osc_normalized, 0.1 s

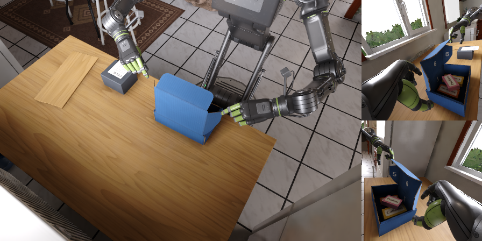R 540 -186 201, 0 54 -84, 71 59 38, 30, tips 15 16 124, 15 78 125, 6 43 74, -10 40 66, -22 39 60. L 539 184 200, -1 -54 -84, -70 61 -38, 49, tips 15 -3 124, 15 -90 126, 6 -43 74, -10 -40 66, -21 -39 60. Base. Camera 1037 263 918, -45 -26 -85, -51 86 0

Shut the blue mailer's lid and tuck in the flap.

[0.029, -0.002, -0.016, 0.000, 0.010, 0.000, 0.38, 0.000, 0.000, 0.000, 0.000, 0.000, 0.000, 0.000, 0.000, 0.000, 0.000, 0.000, 0.000, 0.000, 0.000, 0.000, 0.029, -0.001, -0.016, 0.000, 0.010, 0.000, -0.02, 0.000, 0.000, 0.000, 0.000, 0.000, 0.000, 0.000, 0.000, 0.000, 0.000, 0.000, 0.000, 0.000, 0.000, 0.000, 0.009, 0.000, 0.000]
